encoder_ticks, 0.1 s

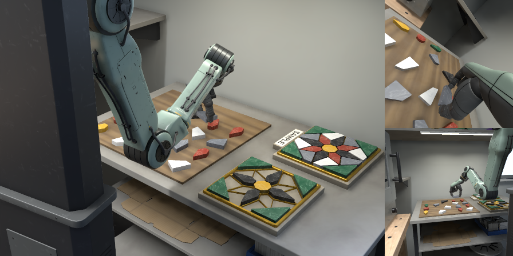R joints 8 14 106 28 -92 -56, 614 25 91, 14 -10 -99, 61 80 1, 32, tips 19 20 149, 19 89 150, 8 54 76, -14 52 68. Torso joints 735. Base. Camera -711 -634 821, 78 41 -47, 47 -88 1
2139,2202,3258,2363,1006,1410,32,19,20,149,19,89,150,8,54,76,-14,52,68,735,0,0,2048

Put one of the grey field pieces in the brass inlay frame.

2195,2167,3306,2342,1003,1435,17,20,31,147,21,79,148,8,54,76,-13,51,68,735,0,0,2048
